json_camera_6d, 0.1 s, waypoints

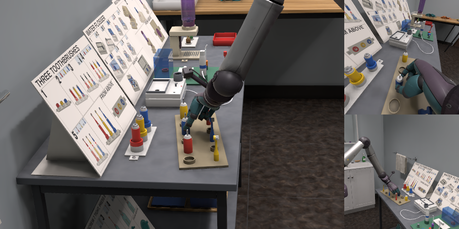R 43 28 1634, -47 80 38, 8 -39 92, 10, tips 15 29 124, 15 63 125, 7 44 71, -10 40 63, -21 39 57. Base. Camera 718, -5 -92 -40
{"arm": {"position": [0.043, 0.028, 1.634], "rotation": [-0.880, -0.459, -0.125, 0.076, -0.395, 0.916], "gripper": 0.010, "thumb": [0.015, 0.029, 0.124], "index": [0.015, 0.063, 0.125], "middle": [0.007, 0.044, 0.071], "ring": [-0.010, 0.040, 0.063], "little": [-0.021, 0.039, 0.057]}, "base": [0.000, 0.000, 0.000]}

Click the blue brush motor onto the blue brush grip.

{"arm": {"position": [0.043, 0.018, 1.631], "rotation": [-0.877, -0.465, -0.124, 0.084, -0.401, 0.912], "gripper": 0.000, "thumb": [0.016, 0.042, 0.120], "index": [0.017, 0.050, 0.121], "middle": [0.007, 0.044, 0.067], "ring": [-0.010, 0.040, 0.059], "little": [-0.021, 0.040, 0.054]}, "base": [0.000, 0.000, 0.000]}
